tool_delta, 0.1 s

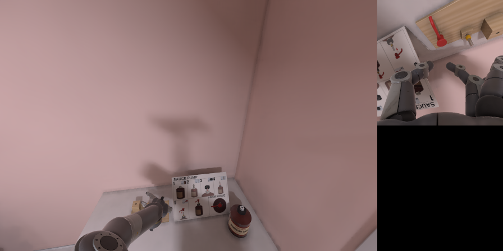R -178 822 567, -4 73 68, -94 -25 22, 29, tips 0 -28 176, 30 123 158, 0 25 178, -30 120 161. Base. Camera 979, 0 39 92, 100 0 0

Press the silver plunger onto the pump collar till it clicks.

R507533521483506464501t500500500i500502499m500500500r500505495
